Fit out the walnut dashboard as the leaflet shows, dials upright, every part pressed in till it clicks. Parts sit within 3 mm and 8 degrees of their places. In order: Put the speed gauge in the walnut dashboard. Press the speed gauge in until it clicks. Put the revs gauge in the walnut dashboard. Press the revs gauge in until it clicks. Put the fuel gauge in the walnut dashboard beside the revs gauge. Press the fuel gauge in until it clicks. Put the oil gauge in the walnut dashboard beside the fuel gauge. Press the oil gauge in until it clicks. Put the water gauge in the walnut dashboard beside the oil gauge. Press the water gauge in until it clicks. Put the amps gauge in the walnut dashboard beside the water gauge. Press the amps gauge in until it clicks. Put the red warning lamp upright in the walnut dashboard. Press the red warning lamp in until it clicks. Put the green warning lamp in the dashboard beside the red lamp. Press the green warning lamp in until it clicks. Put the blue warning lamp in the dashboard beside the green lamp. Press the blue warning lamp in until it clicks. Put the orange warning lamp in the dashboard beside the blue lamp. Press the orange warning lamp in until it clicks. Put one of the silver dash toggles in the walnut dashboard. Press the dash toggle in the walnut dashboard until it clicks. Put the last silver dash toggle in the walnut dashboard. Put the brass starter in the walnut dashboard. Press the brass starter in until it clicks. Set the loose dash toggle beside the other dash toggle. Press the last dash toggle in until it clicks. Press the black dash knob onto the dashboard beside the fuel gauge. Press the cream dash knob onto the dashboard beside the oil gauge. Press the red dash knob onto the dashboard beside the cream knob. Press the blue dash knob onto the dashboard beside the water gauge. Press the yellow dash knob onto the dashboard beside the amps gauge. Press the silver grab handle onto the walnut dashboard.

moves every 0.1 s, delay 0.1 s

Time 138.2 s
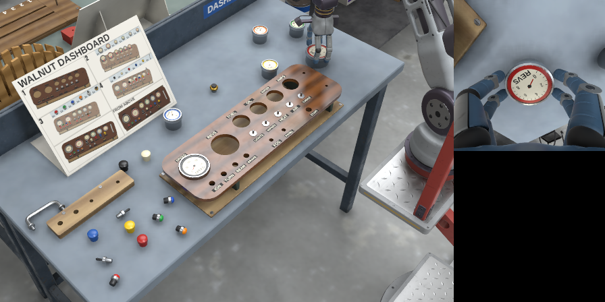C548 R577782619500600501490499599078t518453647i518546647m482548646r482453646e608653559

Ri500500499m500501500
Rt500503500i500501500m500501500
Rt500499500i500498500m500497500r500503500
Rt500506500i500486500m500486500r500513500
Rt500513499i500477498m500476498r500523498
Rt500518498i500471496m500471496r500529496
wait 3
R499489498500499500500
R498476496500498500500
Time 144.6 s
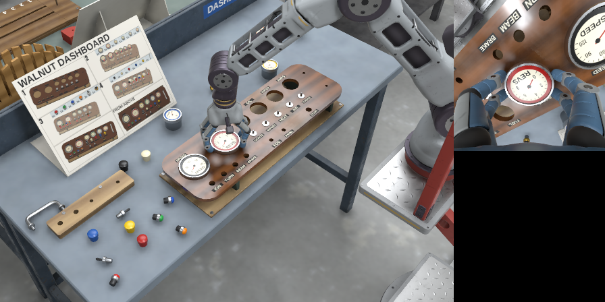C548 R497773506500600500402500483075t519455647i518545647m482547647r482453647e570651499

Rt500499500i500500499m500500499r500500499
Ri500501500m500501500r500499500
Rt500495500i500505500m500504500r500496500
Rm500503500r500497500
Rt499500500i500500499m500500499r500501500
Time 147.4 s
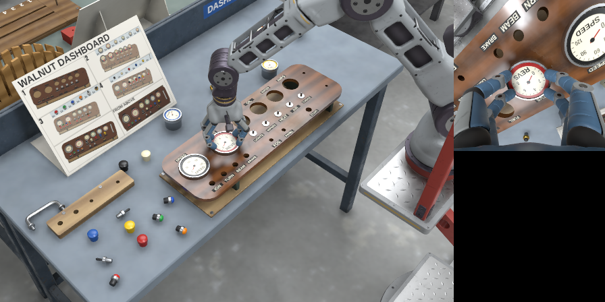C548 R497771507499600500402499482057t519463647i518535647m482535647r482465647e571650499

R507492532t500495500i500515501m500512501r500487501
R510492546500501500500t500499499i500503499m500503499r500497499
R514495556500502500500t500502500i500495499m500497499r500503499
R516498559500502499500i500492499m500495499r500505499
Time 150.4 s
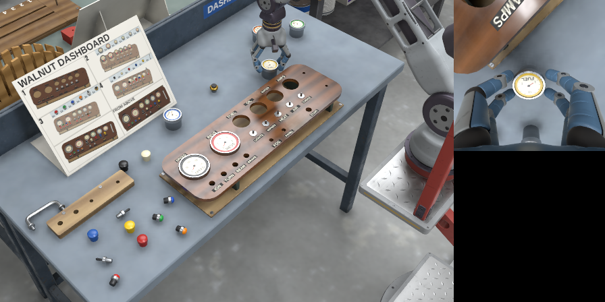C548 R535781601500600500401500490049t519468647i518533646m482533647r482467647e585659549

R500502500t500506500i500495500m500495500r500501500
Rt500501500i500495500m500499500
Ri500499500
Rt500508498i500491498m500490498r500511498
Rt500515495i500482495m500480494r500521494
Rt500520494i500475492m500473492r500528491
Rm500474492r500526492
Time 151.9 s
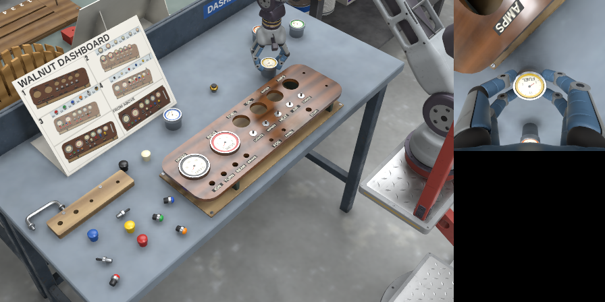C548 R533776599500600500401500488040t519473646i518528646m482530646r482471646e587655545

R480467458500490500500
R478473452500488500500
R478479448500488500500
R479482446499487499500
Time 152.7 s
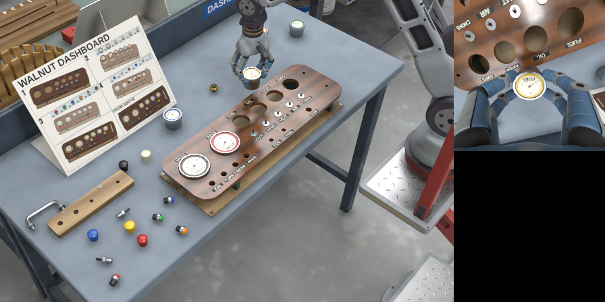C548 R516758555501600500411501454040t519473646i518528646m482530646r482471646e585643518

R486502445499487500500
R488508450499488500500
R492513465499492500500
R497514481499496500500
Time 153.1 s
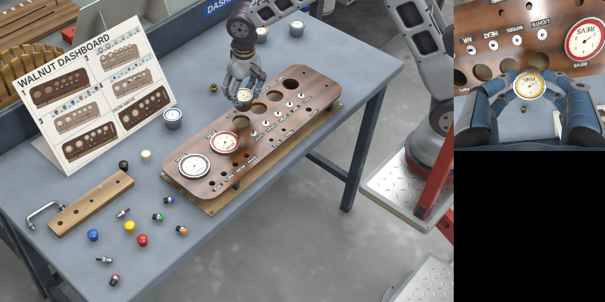C548 R510759533501600500422501438040t519473646i518528646m482530646r482471646e582643509

R499510493
hold
R500500500t499517495i501475492m501474492
hold
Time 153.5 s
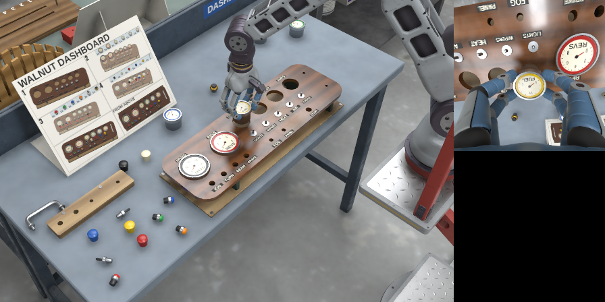C548 R509763530501600500423501436040t519473646i518528646m482530646r482471646e581644509

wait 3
R500503500500500501500
R500505500499500501500
R500505500
R500504500
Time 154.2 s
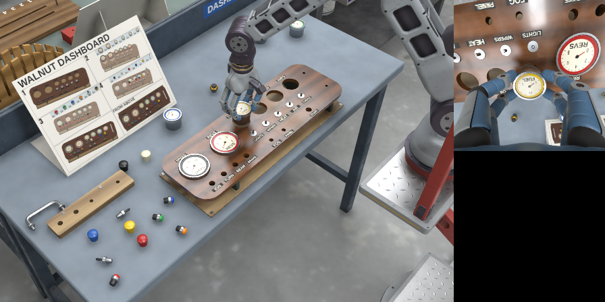C548 R509764530500600499423499437040t519473646i518528646m482530646r482471646e581644510

R500504500
R500505500
R500508500
R500511500
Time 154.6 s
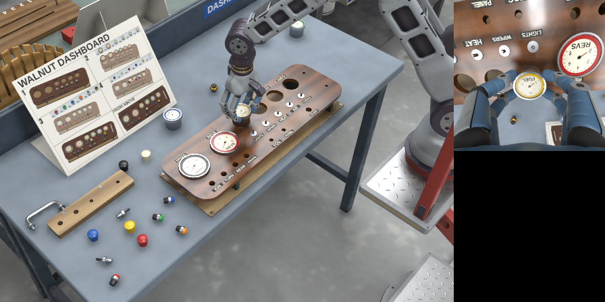C548 R509767530500600499423500437040t519473646i518528646m482530646r482471646e579645510

R500512500
R500511500
R500508500
R500505500
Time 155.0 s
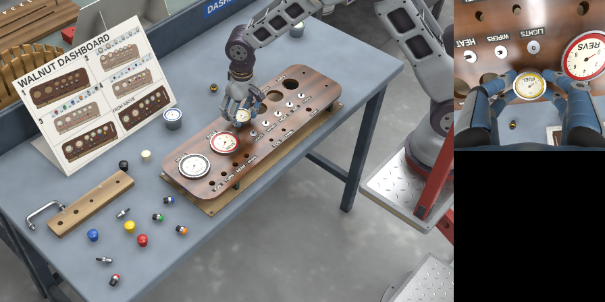C548 R509772530500600499423500437040t519473646i518528646m482530646r482471646e577647511

hold
hold
Ri501475492m501474492r501524493
Ri501475492m501474492r501524493
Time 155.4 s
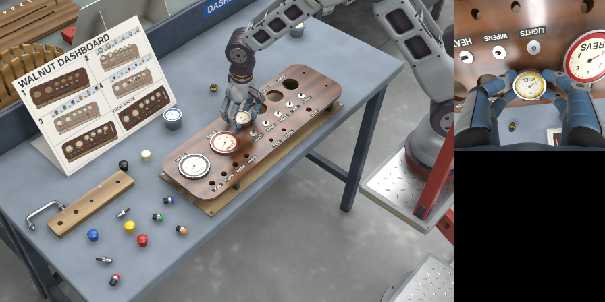C548 R509773530500600499423500437041t519472646i518528646m482530646r482470646e577647511

Rt499513496i501481494m501480494r501519495
Rt500504499i500493499m500493499r500507499
R500499500t500499500i500501500m500501500r500499500
R500498500
R500497500i500501500
Rt500499500m500501500r500500499
Rt500497500i500502500m500502500r500498500
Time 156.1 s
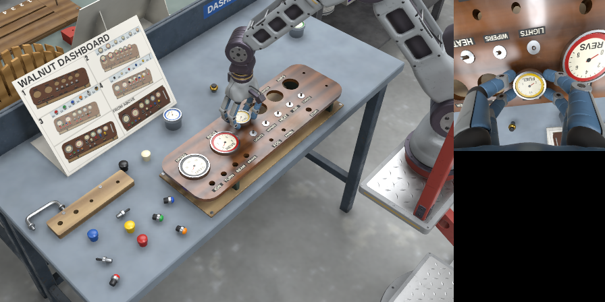C548 R509772530500600499423499437045t519471647i518531647m482533647r482469646e577647511

Rt500494500i500505500m500504500r500495500
hold
Rt499502500i500498500m500498500r500502500
R499497500501500500500t499508500i500492500m500493500r500507500
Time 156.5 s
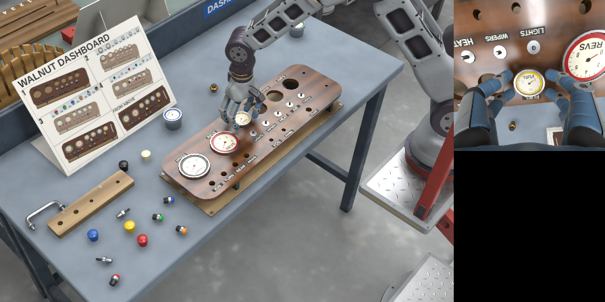C548 R509772530500600499423499437053t519466647i518534647m482535647r482465646e577647511

R499495499t500511500i500489500m500489500r500511500
R499494499501500501500t500510500i500489500m500488500r500512500
R500496500t500505500i500495500m500495500r500505500
Rt500503500i500496500m500495500r500505500
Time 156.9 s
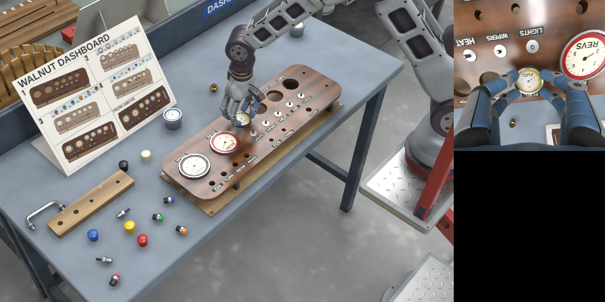C548 R509770529499600500423500437029t518478647i518523647m482524647r482477646e578646510

R500501500t500503499i500496499m500496499r500503499
Rt500508498i500488497m500488497r500511497
R500501500t500501500i500499500m500499500r500501500
R500502500t500498501
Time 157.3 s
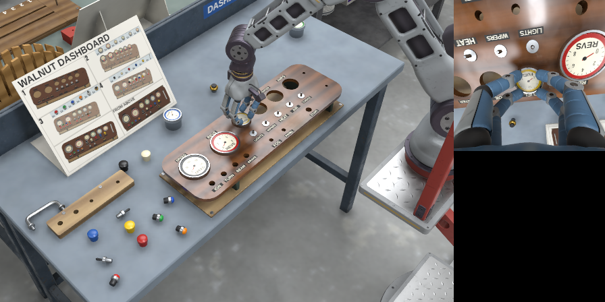C548 R509770529499600500423500437016t518483645i518515645m482516645r482484645e578646510

hold
R500503500m500502501r500498501
R500504500
R500506500
R500509500i500502500
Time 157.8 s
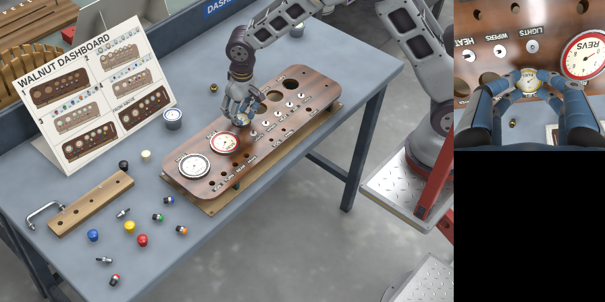C548 R509771529499600500423500437024t518480646i518519646m482520646r482480646e578646510

R500510500i500502501
R500511500i500503501
Rm500501501r500499501
hold
Ri500503502
Rm500502501
R501509502t500497501i500506502m500505501r500497501
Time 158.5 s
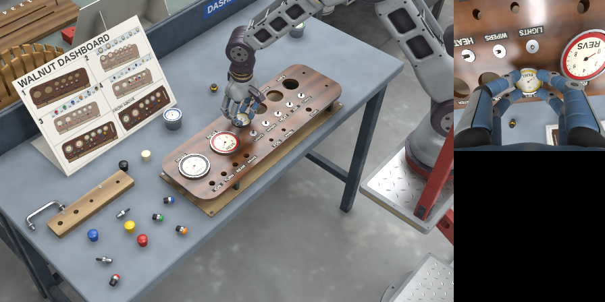C548 R509771529499600501423500437024t518480646i518519646m482520646r482480646e577646510

R504502509500504500500t500493501i500511502m500509502r500492501
R509494521500508500500t500487501i500516501m500514501r500487501
R514492536500512500500t500487500i500519500m500517500r500486500
R519493547500517500500t500489499i500512499m500512499r500489499
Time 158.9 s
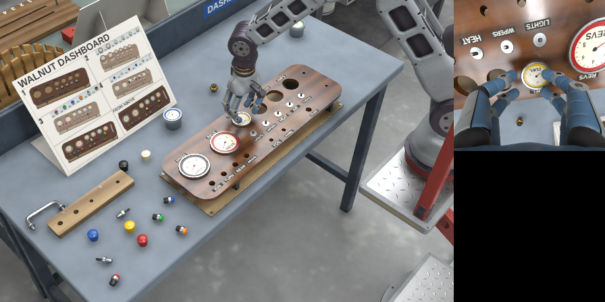C548 R512769538499600500416500445050t518468647i518534647m482532647r482469647e580645514

R522496553500519500500t500492499i500507499m500508499r500491499
R523497555500520500500t500495500r500494500
R522499557500520500500
R522500557501520500500
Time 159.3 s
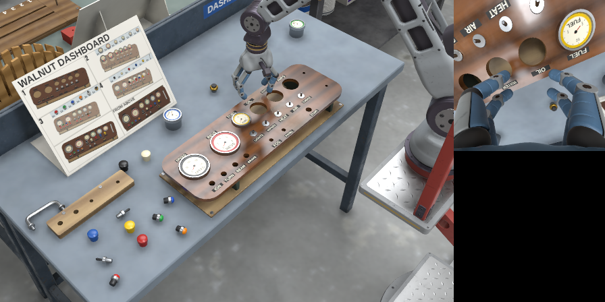C548 R522768562499600499404499472064t518460647i518540646m482540646r482460647e585645525

R522500556501521499500
R523500556500521499500
R522501557500520500500
R522501556501520500500
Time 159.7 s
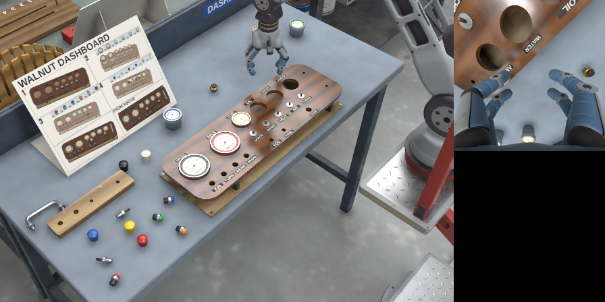C548 R532768587499600499400499503065t518460647i518540646m482540646r482460647e589648537

R522503556501520500500
R522503556501520500500
R523503556500520500500
R522502556501520500500
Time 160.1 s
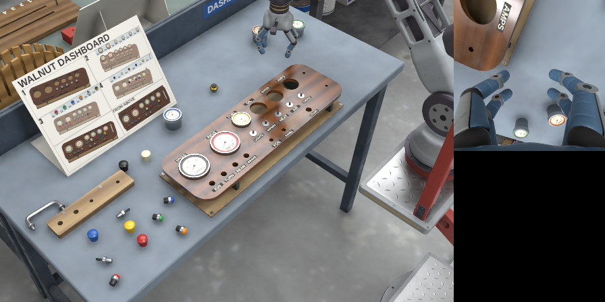C548 R542769611499600499406500533065t518460647i518540646m482540646r482460647e593655551

R522503556501520500500
R522504556500520500500
R523505557500520500500
R522506556501520499500
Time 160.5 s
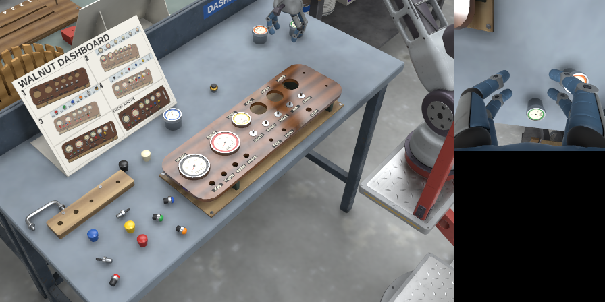C548 R552770636499600499420500560065t518460647i518540646m482540646r482460647e597665564

R521507553501519499500
R519508549501518500500
R515508536501514500500
R509508522501508500500
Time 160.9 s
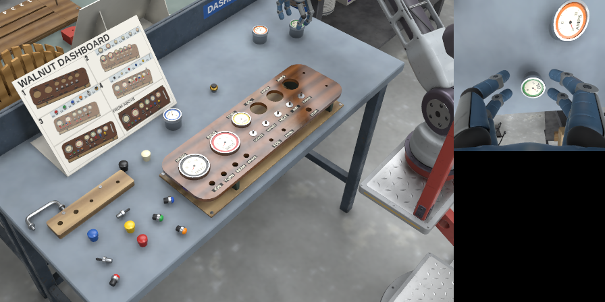C548 R561773656500600500438500579065t518460647i518540646m482540646r482460647e600679576

R504505511501504500500
R501502505
R500500501
hold
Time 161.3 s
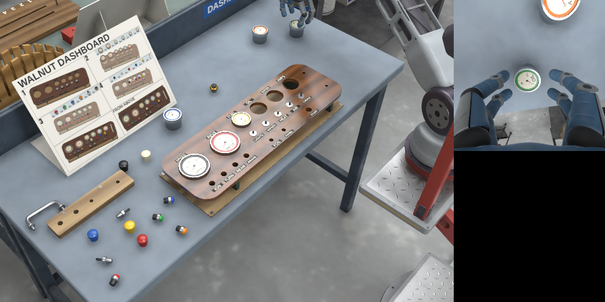C548 R562775659500600500441500581065t518460647i518540646m482540646r482460647e600682578

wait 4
R501505500t500502500i500498500m500498500r500502500
R503510499499500500500t500505500i500495500m500495500r500505500
R504512499t500505500
R503511499t500505500i500495500m500495500r500505500
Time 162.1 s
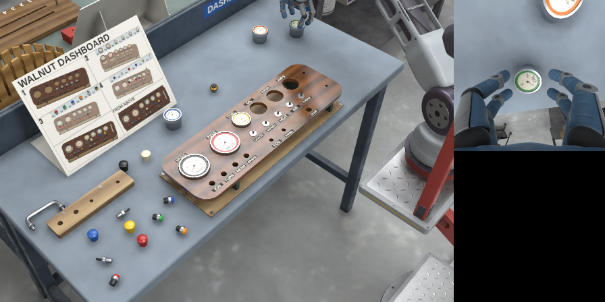C548 R563777659500600500441500581059t518463647i518538646m482538646r482463647e600683579

R501509500t500505500i500495500m500495500r500505500
R500508500t500505500i500495500m500495500r500505500
R500505500t500505500i500495500m500495500r500505500
Rt500506500i500495500m500495500r500501500
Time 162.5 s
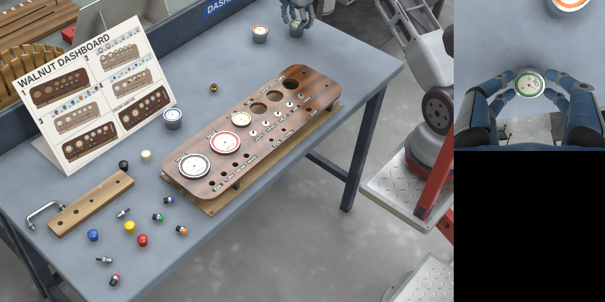C548 R563781659500600500441500581048t518469647i518532646m482532646r482468647e600684579

R500501500t500501500i500495500m500501500
R500502500i500495500m500501500
Rt500505499i500495499m500493499r500508499
Rt500513496i500486496m500483496r500518495
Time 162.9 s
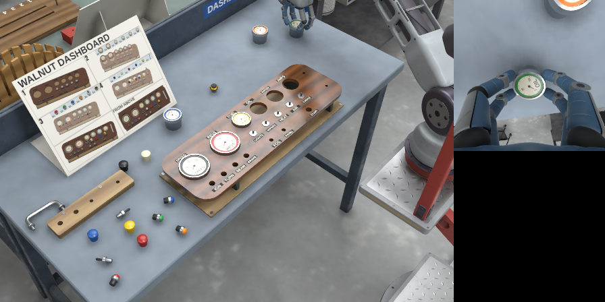C548 R563782659500600500441500581043t519470647i518529647m482533647r482468647e600684579

Rt500519494i500477493m500474493r500526492
Rt500519494i500475492m500474492r500527492
R499499499500499500500t500517495m500474492r500526492
R494494492500493500500
R488488482500486500500
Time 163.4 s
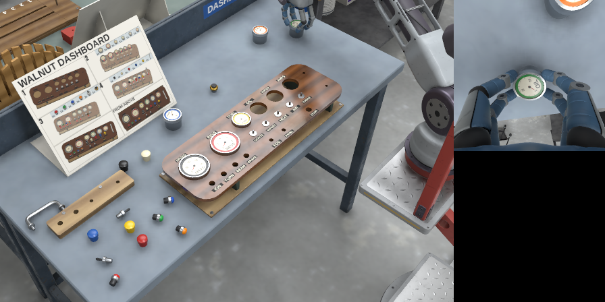C548 R563782658500600499440500580038t519474646i518528646m482531646r482470646e600683579

R480482469500476500500t499516495
R474481457500467500500
R470481449500463500500
R471483447499462500500
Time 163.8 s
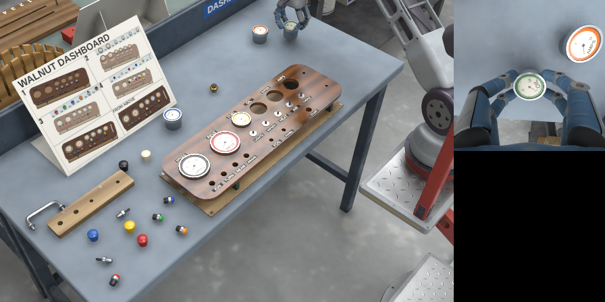C548 R553774643500600500413500550038t519474646i518528646m482531646r482470646e596670567

R473485446499461500500
R474486445499460500500
R475486444499460500500
R477487444499461500500
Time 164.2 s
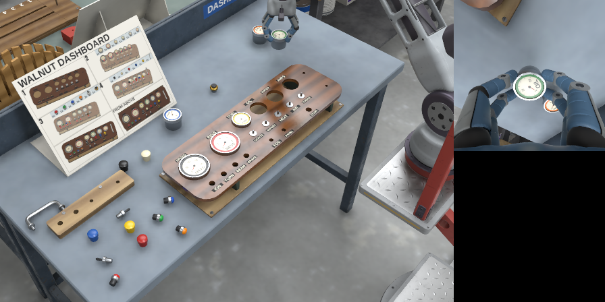C548 R541768619500600500400500492038t519474646i518528646m482531646r482470646e591658553

R480487444499461500500
R481488444499461500500
R483489443500461500500
R485490443500461500500
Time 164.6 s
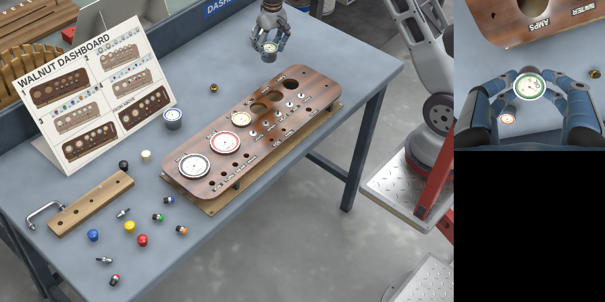C548 R532763595500600500422500438038t519474646i518528646m482531646r482470646e590649538

R487490443499461500500
R488491443499461500500
R490493443499461500500
R491495444499461500500
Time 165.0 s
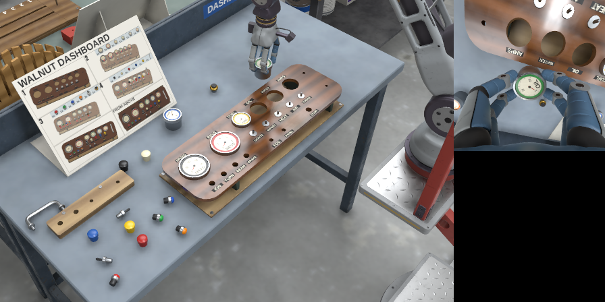C548 R526759569500600501470501405038t519474646i518528646m482531646r482470646e591642525

R493498446499462500500
R495501451499465500500
R497507464499474500500
R499510478499484500500
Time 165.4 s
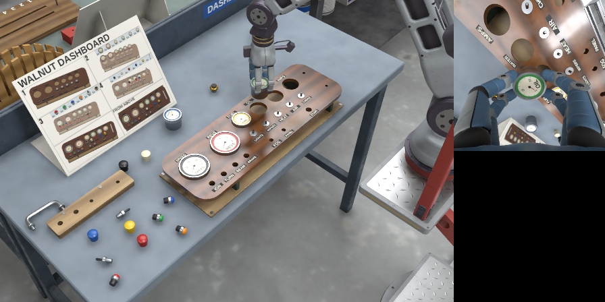C548 R524759547500600500524500403038t519474646i518528646m482531646r482470646e591639515

R500508490500493500500
R500503496500498500500
hold
hold
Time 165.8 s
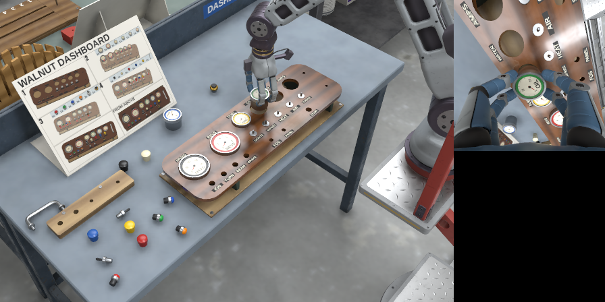C548 R523762543500600500534500406038t519474646i518528646m482531646r482470646e590639514

hold
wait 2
R500504502500500501500
R499508503
R499507503
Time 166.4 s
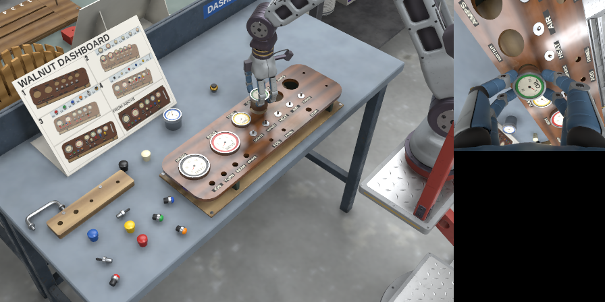C548 R523764544499600500533500406038t519474646i518528646m482531646r482470646e589640515

R500504501i501475491m501473491r501525492
R501504500
R500506500
R500508500i501476492m501474492r501525492
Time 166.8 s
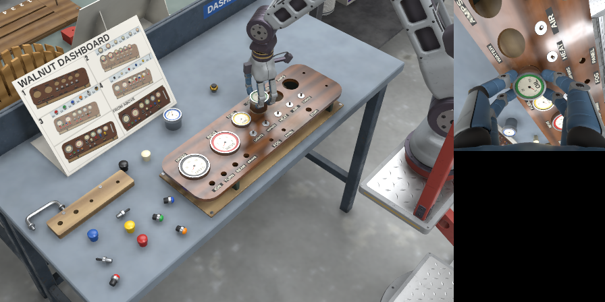C548 R523766544499600500533500406038t519474646i518528646m482531646r482470646e588641516

R500511500
R500513499
R500513500
R500508500
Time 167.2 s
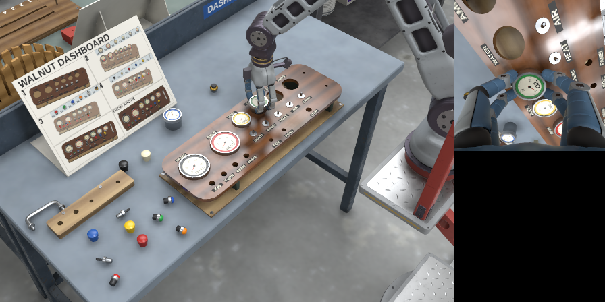C548 R523772544499600500533500406038t519474646i518528646m482531646r482470646e585643517

R500504500
hold
hold
hold
